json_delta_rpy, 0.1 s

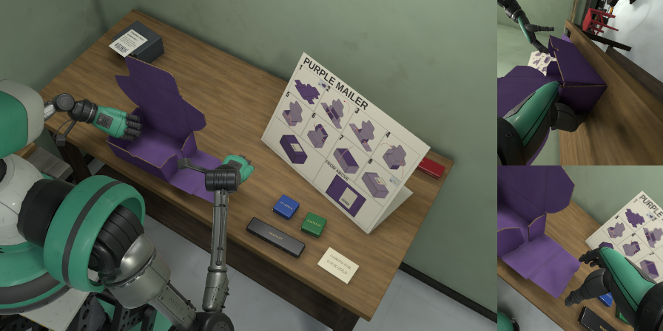R 394 -257 906, -1 11 -99, 100 5 0, 84, tips 15 0 126, 21 97 127, 4 101 125, -12 100 122, -28 100 104. L 480 102 823, 56 -18 -81, 18 98 -9, 4, tips 14 -39 123, 21 -57 124, 4 -57 124, -13 -57 121, -27 -56 109. Base. Camera -241 -602 2103, 50 22 -84, 41 -91 0

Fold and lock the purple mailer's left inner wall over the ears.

{"right": {"position": {"x": -1.4, "y": -1.3, "z": -1.0}, "rotation": {"roll": 1.6, "pitch": 0.0, "yaw": -0.5}, "grip": 0.90, "thumb": {"thumb_x": 0.0, "thumb_y": 1.1, "thumb_z": 0.0}, "index": {"index_x": 0.0, "index_y": -1.5, "index_z": 0.1}, "middle": {"middle_x": 0.0, "middle_y": -2.8, "middle_z": 0.0}, "ring": {"ring_x": 0.0, "ring_y": -2.5, "ring_z": 0.0}, "little": {"little_x": 0.0, "little_y": -3.1, "little_z": 1.4}}, "left": {"grip": 0.00}}
